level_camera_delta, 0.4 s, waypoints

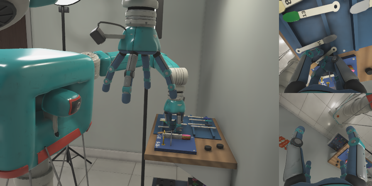R 1 98 484, 0 100 0, 29 0 96, 126, tips 0 -73 123, 72 0 123, 0 72 123, -72 0 123. L 146 338 898, 1 100 0, 95 -1 30, 0, tips 0 -12 105, 15 0 123, 0 16 79, -15 0 123. Base. Camera 355, 1 21 98, 100 -3 0

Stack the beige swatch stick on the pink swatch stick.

L486501496t500498498i500500500m500502501r500500500 B500500500
